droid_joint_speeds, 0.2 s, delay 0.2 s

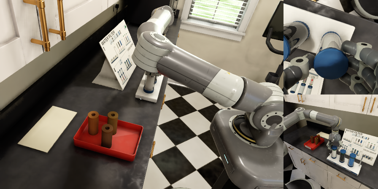R joints 10 76 -89 98 43 105 130, 343 -491 1081, 0 0 -100, 1 100 0, 54, tips 0 -39 176, 30 26 176, 0 38 178, -30 27 176. Torso joints 890. Camera 517 470 1640, -12 -79 -60, -99 4 14

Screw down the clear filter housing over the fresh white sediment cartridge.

[0.02, 0.00, 0.01, -0.02, -0.03, 0.03, 0.06, 0.59, 0.000, -0.014, -0.003, 0.000, 0.016, 0.000, 0.000, 0.016, 0.001, 0.000, 0.014, 0.000, 0.000]
